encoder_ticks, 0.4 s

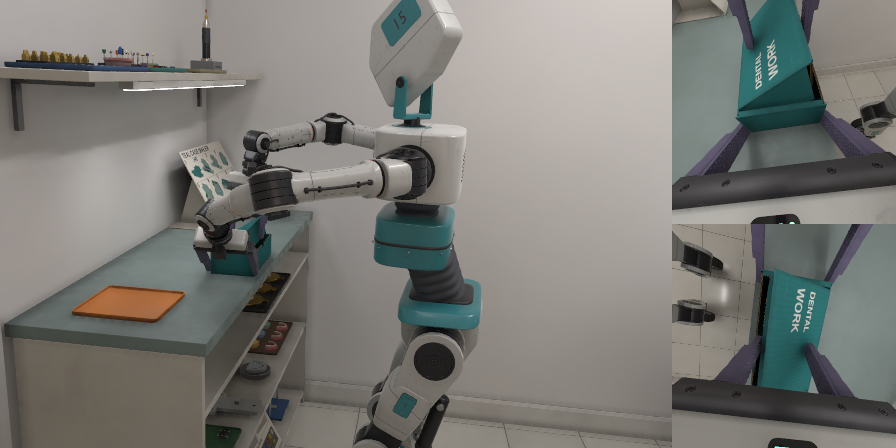R joints 98 17 -99 81 -84 79 -34, 523 -36 94, 8 8 -99, 99 12 9, 74. L joints 86 44 -108 89 -51 39 -64, 518 82 24, 9 -69 -72, -99 -12 -1, 120. Torso joints 364. Base. Camera -103 1579 547, 21 -95 -24, -97 -23 4
3160,2243,923,2971,1094,2944,1661,74,3029,2554,818,3058,1470,2497,1323,120,364,0,0,2048

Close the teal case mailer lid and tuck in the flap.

3139,2212,929,2888,1138,2982,1607,73,3028,2550,821,3052,1473,2503,1319,110,364,0,0,2048
